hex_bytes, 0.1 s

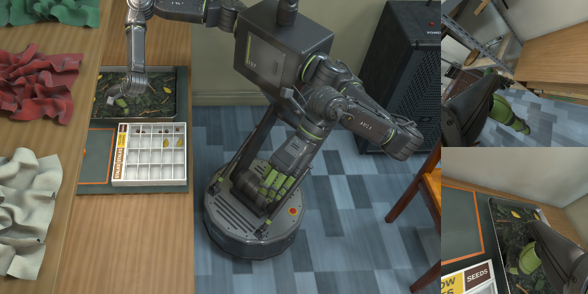R -332 1174 1150, -2 100 1, -77 -2 63, 17, tips 17 24 106, 17 70 108, 6 43 74, -10 41 66, -22 39 59. L 182 846 616, 0 100 0, 72 0 69, 96, tips 15 12 123, 21 -106 124, 4 -106 125, -13 -107 122, -28 -104 102. Base. Camera 1231, 4 77 64, 100 -5 0

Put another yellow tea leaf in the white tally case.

8379358077F57FC8B0D298008008008008008008008008008008008008008008008057FF7FF800800800000800800800800800800800800800800800800800800800800800800
